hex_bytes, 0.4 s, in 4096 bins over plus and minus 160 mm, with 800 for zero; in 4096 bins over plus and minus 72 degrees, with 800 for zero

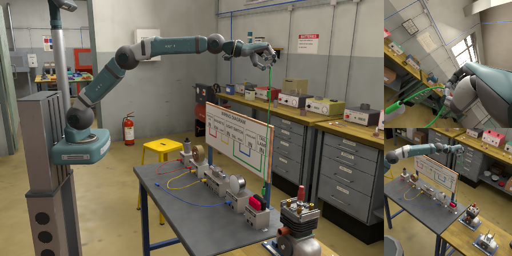R 308 91 1202, 63 75 -22, 77 -64 4, 0, tips 18 37 107, 20 49 108, 7 45 63. Base. Camera 1521, 0 27 96, 100 0 0

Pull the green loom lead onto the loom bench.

8008007F7800800800FFF800800800800800800800800800800800800
